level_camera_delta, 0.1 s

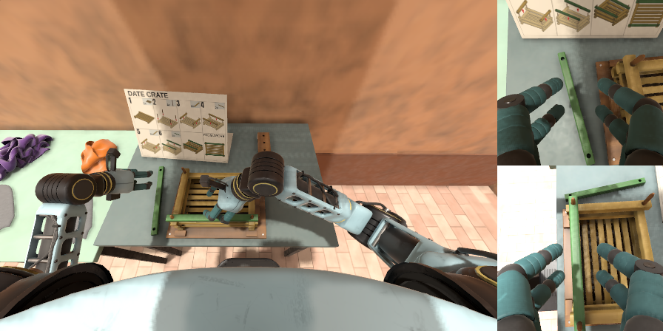R -94 466 169, -58 81 3, 5 0 100, 38, tips 19 -27 131, 19 27 131, -19 28 131, -19 -27 131. L -360 511 278, 7 82 57, 99 -1 -11, 38, tips 19 27 131, 19 -27 131, -19 -27 131, -19 27 131. Base. Head 0 57. Camera 1487, 0 84 54, 100 0 0

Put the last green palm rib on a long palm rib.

R559505529500522500501t500500500i500500500m500500500r500499500 L495529494499484501501t500499500i500500500m500500500r500500500 B500500500
